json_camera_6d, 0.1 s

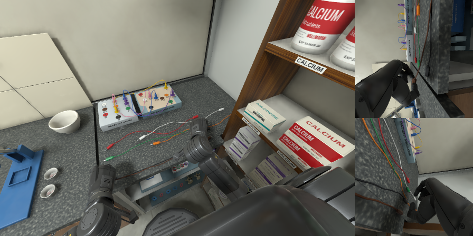R 122 61 647, 55 19 82, -37 -82 44, 10, tips 17 29 107, 18 64 108, 7 43 74, -10 40 66, -22 39 59. L -296 225 509, -74 26 63, -18 81 -55, 2, tips 17 -34 106, 19 -57 108, 6 -45 64, -10 -43 56, -22 -42 51. Base. Camera 571, 0 -67 -74
{"right": {"position": [0.122, 0.061, 0.647], "rotation": [-0.752, 0.538, 0.381, -0.367, -0.822, 0.435], "gripper": 0.010, "thumb": [0.017, 0.029, 0.107], "index": [0.018, 0.064, 0.108], "middle": [0.007, 0.043, 0.074], "ring": [-0.010, 0.040, 0.066], "little": [-0.022, 0.039, 0.059]}, "left": {"position": [-0.296, 0.225, 0.509], "rotation": [0.653, 0.518, 0.552, -0.180, 0.814, -0.552], "gripper": 0.002, "thumb": [0.017, -0.034, 0.106], "index": [0.019, -0.057, 0.108], "middle": [0.006, -0.045, 0.064], "ring": [-0.010, -0.043, 0.056], "little": [-0.022, -0.042, 0.051]}, "base": [0.000, 0.000, 0.000]}

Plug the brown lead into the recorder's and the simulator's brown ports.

{"right": {"position": [0.124, 0.076, 0.648], "rotation": [-0.663, 0.644, 0.382, -0.419, -0.742, 0.523], "gripper": 0.010, "thumb": [0.017, 0.030, 0.107], "index": [0.018, 0.064, 0.108], "middle": [0.007, 0.044, 0.073], "ring": [-0.010, 0.040, 0.065], "little": [-0.021, 0.040, 0.059]}, "left": {"position": [-0.309, 0.233, 0.505], "rotation": [0.665, 0.476, 0.576, -0.049, 0.797, -0.602], "gripper": 0.001, "thumb": [0.017, -0.038, 0.104], "index": [0.020, -0.053, 0.106], "middle": [0.006, -0.044, 0.063], "ring": [-0.010, -0.043, 0.056], "little": [-0.021, -0.042, 0.051]}, "base": [0.000, 0.000, 0.000]}
